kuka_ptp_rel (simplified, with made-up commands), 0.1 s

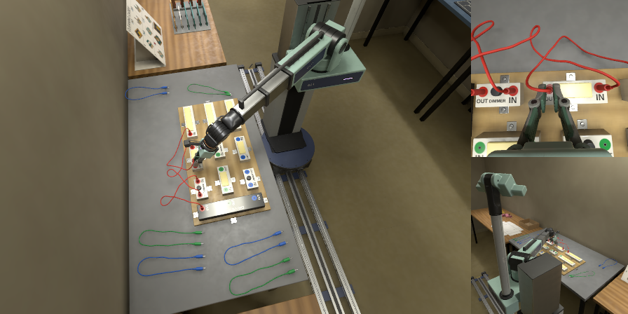R joints 58 84 120 119 -19 -58 39, 417 -708 77, 0 -52 -85, -100 1 0, 12. Torso joints 705. Base. Camera 1033 -663 1096, -50 12 -86, 22 98 0

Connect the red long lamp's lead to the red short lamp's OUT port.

PTP_REL {A1 0.00, A2 -0.07, A3 0.1, A4 0.0, A5 -0.01, A6 0.06, A7 0.02}
GRIP(0.0)
